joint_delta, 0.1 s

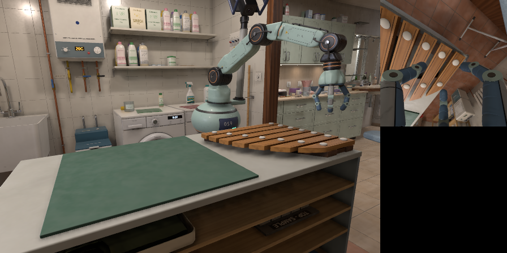R joints -7 48 58 -1 65 7, 662 81 163, 7 0 -100, 100 1 7, 75, tips 0 -46 146, 39 23 146, -39 23 146. Torso joints 317. Base. Camera 1191 -820 294, -88 43 -21, 45 89 -3

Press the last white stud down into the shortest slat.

R499437571499514501501t500500500i500500500m500501500
